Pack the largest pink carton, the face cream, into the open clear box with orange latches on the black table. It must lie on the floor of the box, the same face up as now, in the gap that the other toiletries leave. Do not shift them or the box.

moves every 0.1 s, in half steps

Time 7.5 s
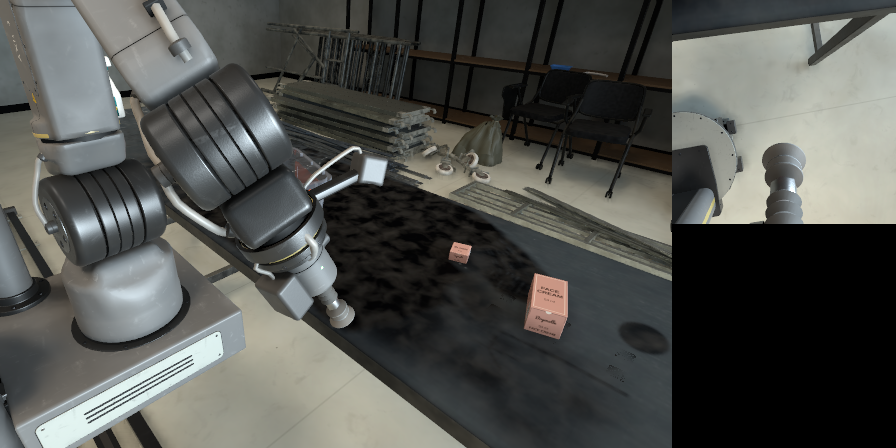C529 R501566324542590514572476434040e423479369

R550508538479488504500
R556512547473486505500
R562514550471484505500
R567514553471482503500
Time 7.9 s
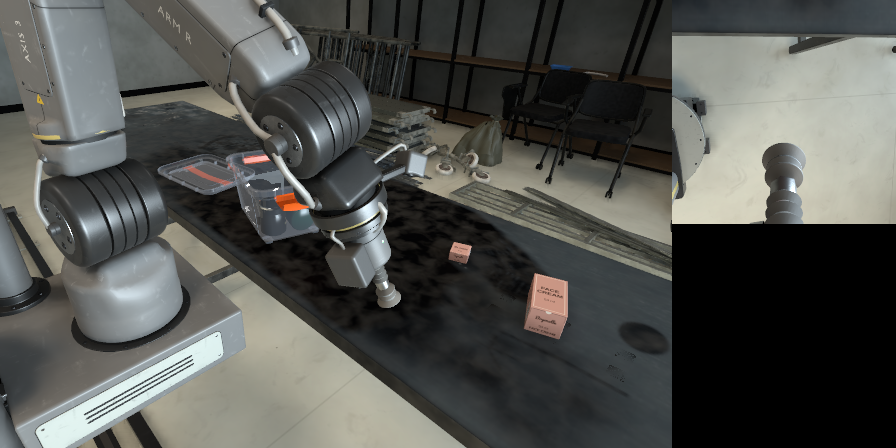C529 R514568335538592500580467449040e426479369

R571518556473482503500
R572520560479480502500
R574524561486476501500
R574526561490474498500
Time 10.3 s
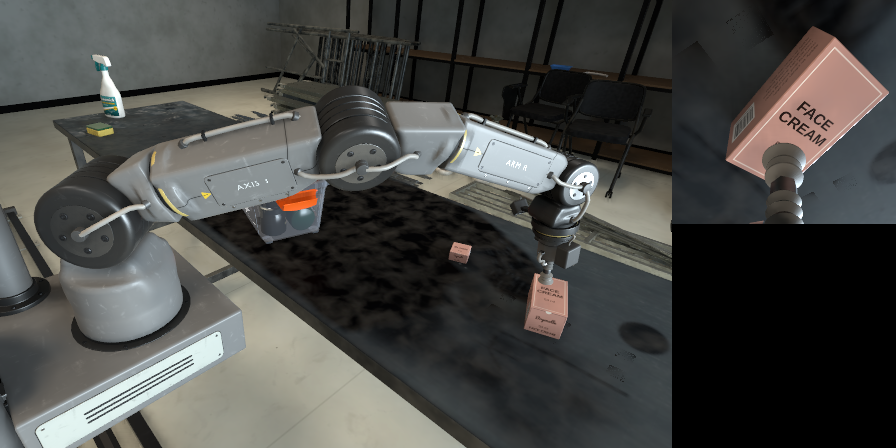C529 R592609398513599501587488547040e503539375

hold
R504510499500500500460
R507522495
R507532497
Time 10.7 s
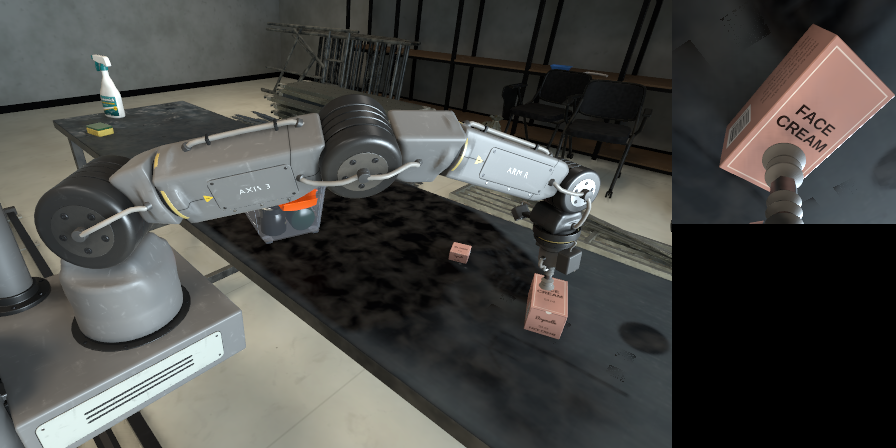C529 R593613397513599501587488547040e504542375

R504536499
R502532500
R500524500
R500512500
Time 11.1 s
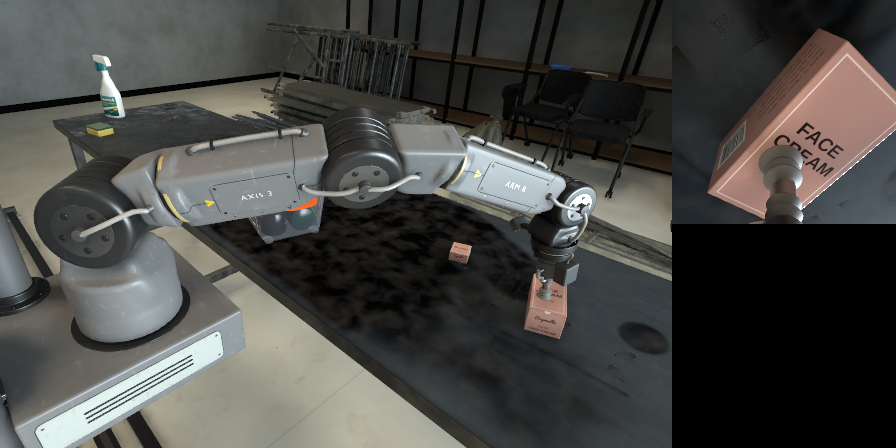C529 R593618397514599501587488547000e505546375

hold
hold
hold
R498496502
R495480503498498498500
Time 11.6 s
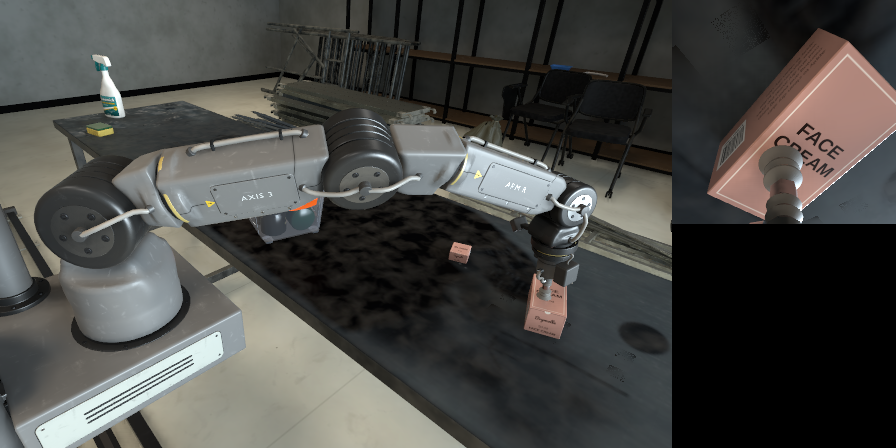C529 R593618397513599501587488547000e505546375

R488450508499486492500
R479424516499474484500e472404475
R462416530498466477500
R448422541499462473500
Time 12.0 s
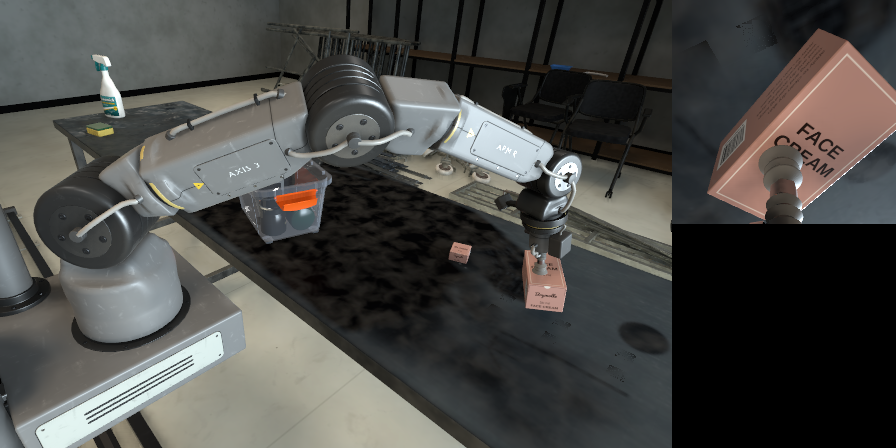C529 R588604401524597503576479562000e499527371

R439430546499460471500
R432440550498460475500
R429448554495462483500
R426454558492462488500
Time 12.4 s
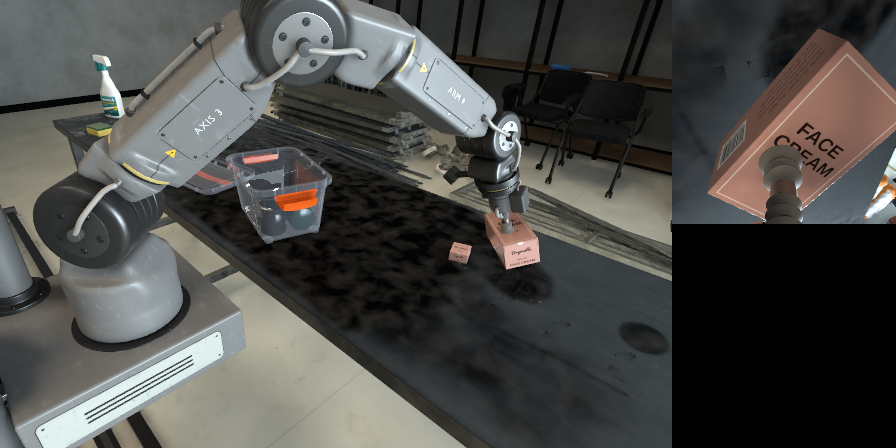C529 R573590412540591511549469582000e484506370

R424458559491462494500e453456499
R424462559490462498500
R424468559490460498500
R422470561492460499500
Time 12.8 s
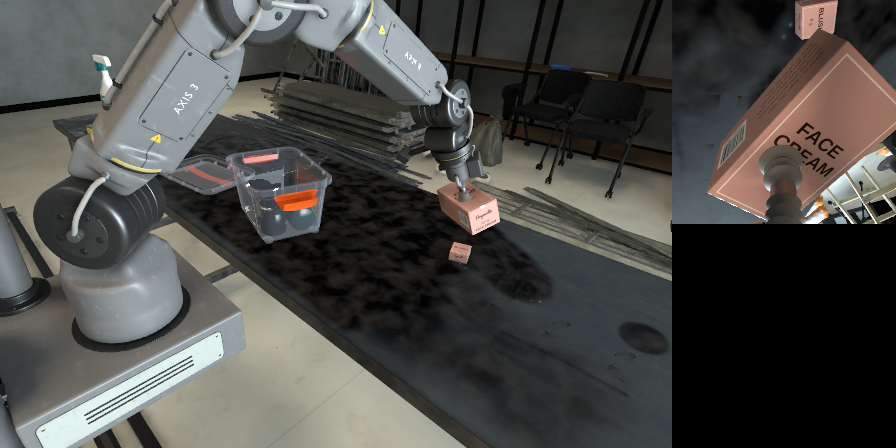C529 R556581426539590516521474594000e474497371

R422472561492462499500
R422474561492462499500
R419478564492462499500
R419480562492462497500e475484505
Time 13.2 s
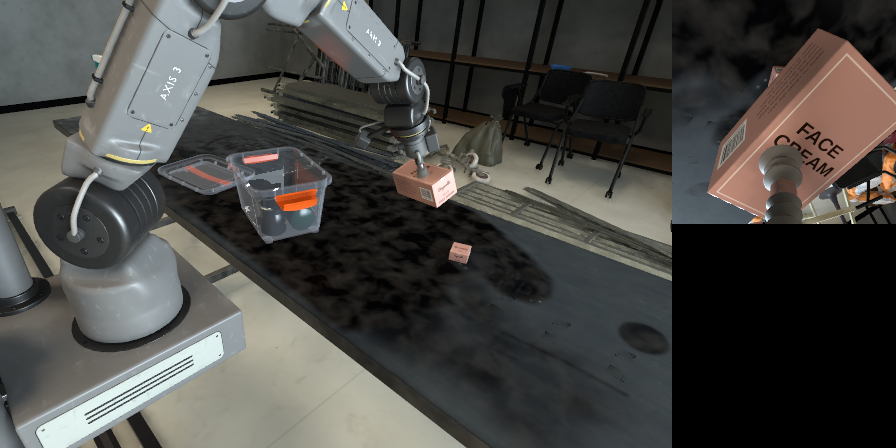C529 R538576439535591521492480598000e466491373

R419482562492460497500
R419482562494460497500
R419486564494462497500
R419488564494462497500
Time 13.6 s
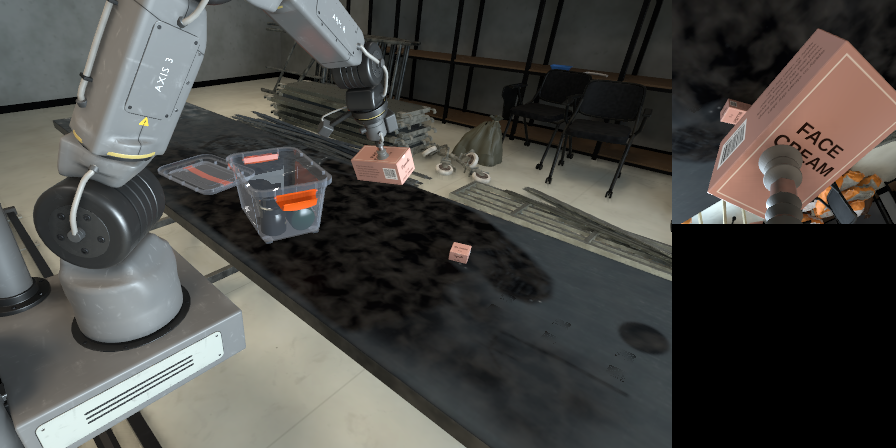C529 R520572453531591526462486592000e461488375

R419490564495460495500
R419490562495460495500e496498511
R417492562497460495500e502502513
R419496562497462495500
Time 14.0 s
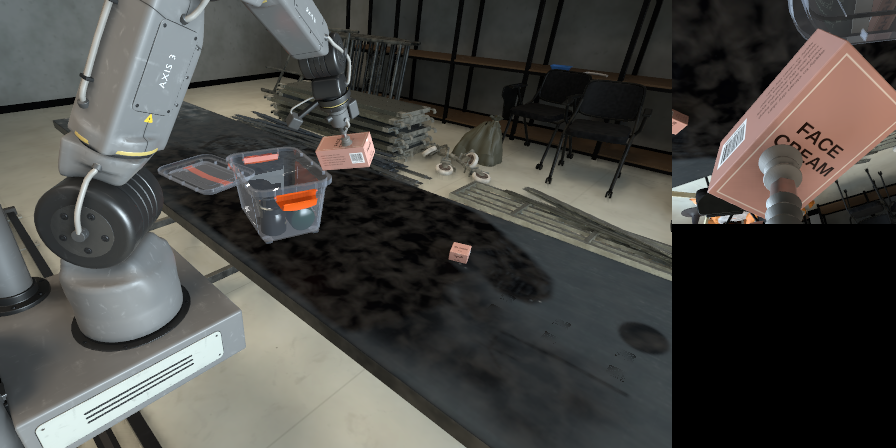C529 R502570467526591531435492576000e459488379

R417498564497460495500
R419500564494460499500
R419502562487460506500
R419504564479460512500e551542552
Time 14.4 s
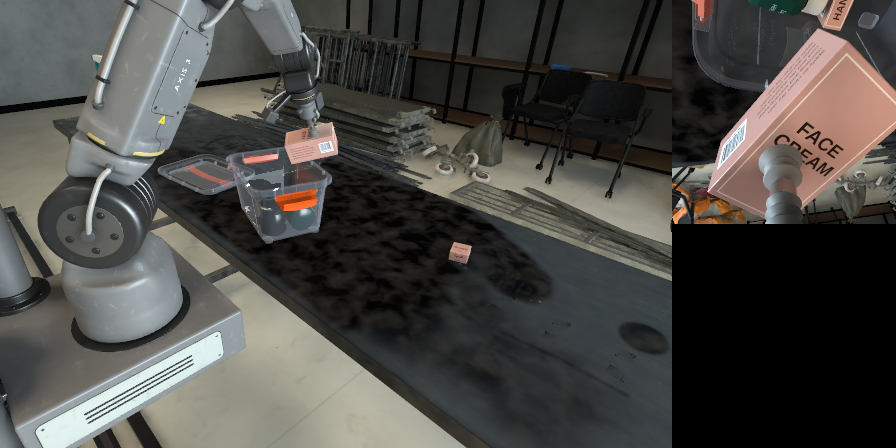C529 R483570481516593532415496553000e462491386

R419508564474458518500
R421512563472458519500
R424514557474460518500
R434516551479466514500
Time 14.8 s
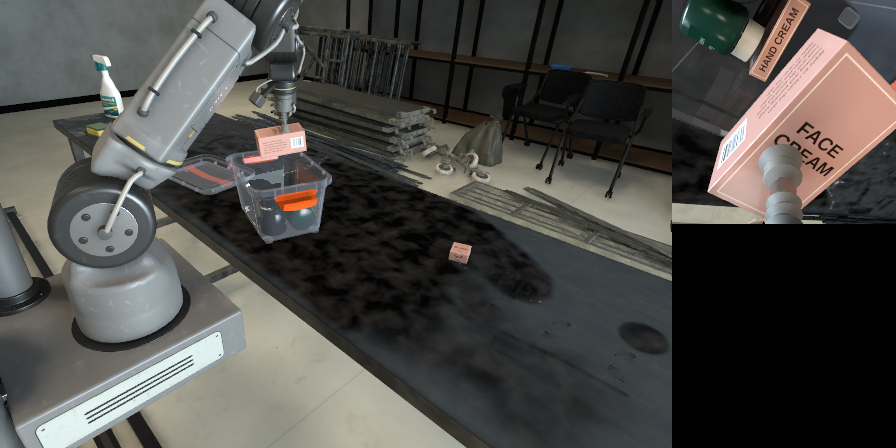C529 R466572495496599513403492525000e471504403

R453512536488476510500
R471508523495484505500
R486504510
hold
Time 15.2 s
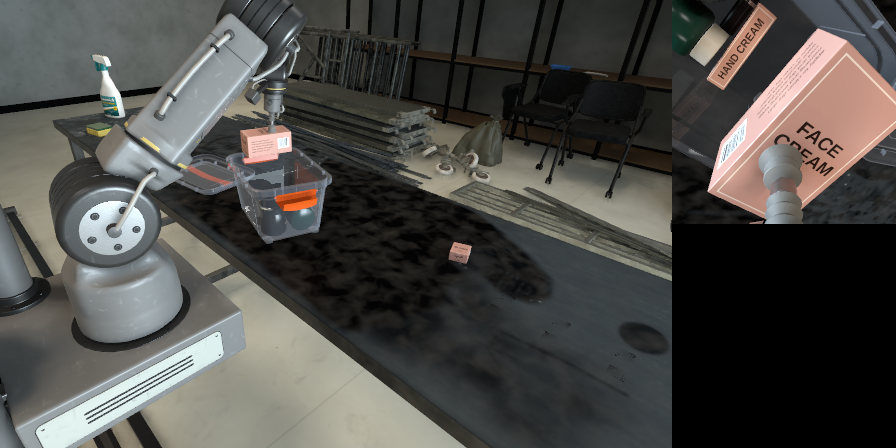C529 R458575501490599506401489512000e471510412

hold
hold
R502512500
R502528500
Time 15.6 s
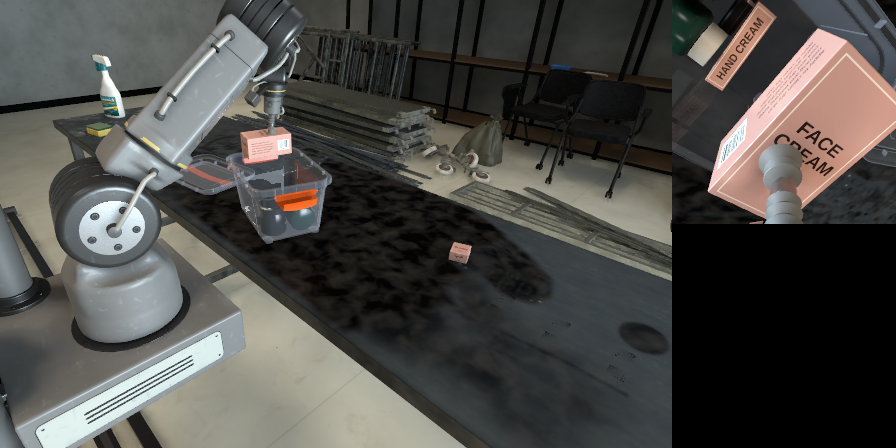C529 R458577501490599506401489513000e471510413

R501552504498500500500e512524514
R503572507496500499500e514534523
R503582507e511536527
R501582504498500500500e510536524
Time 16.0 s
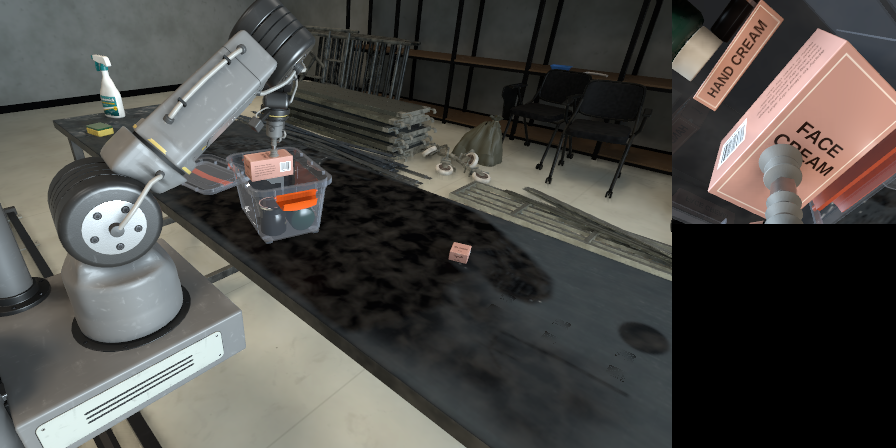C529 R459593502490599504401490513000e474516417

R502576502e509532520
R500566502e507528516
R498554500e508524514
R500546500e506520511
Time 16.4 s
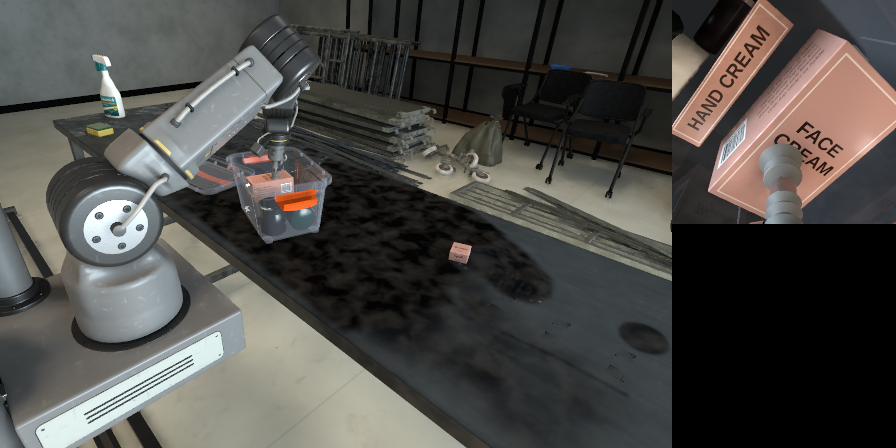C529 R459607503490599503401490513000e475523421

R502540500e504518509
R500532498e503516507
R498522500e501510504
R500516500e501508504
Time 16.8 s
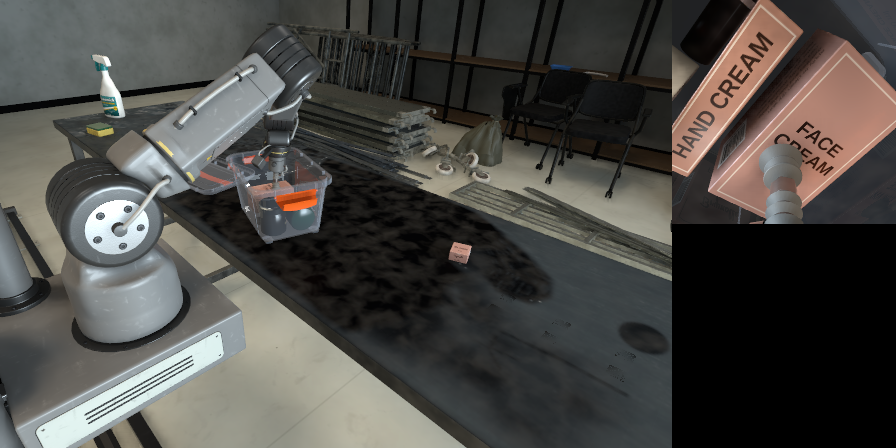C529 R459614503490599504401490513000e476526423

R500514500e502506502
R500512500e502506502
Re502504500
hold
hold
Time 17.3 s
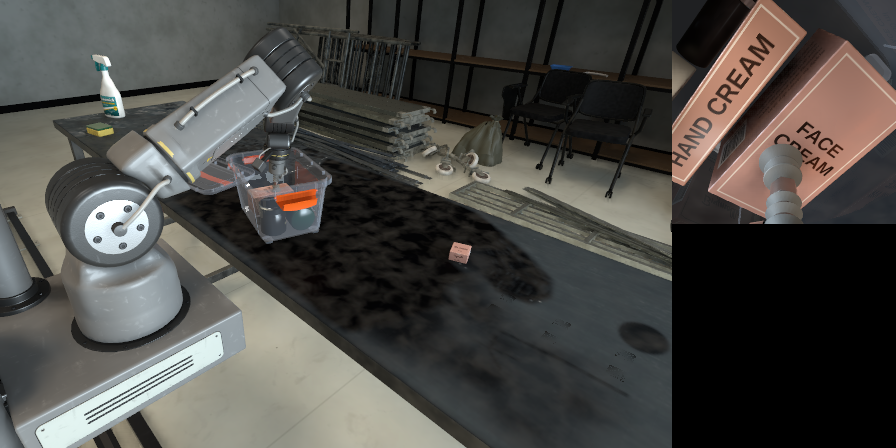C529 R459615503491599504401490513000e476527424

R500506500500500500530
hold
hold
hold
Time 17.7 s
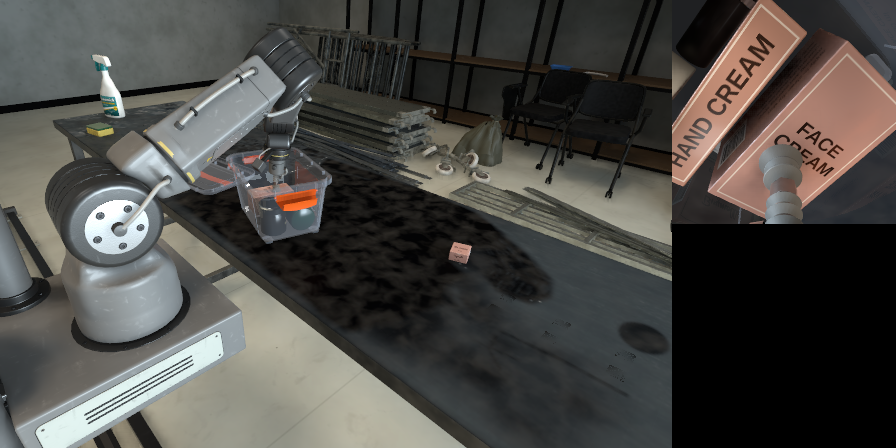C529 R459616503491599504401490513040e476528424

hold
hold
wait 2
R500496498
R500486498
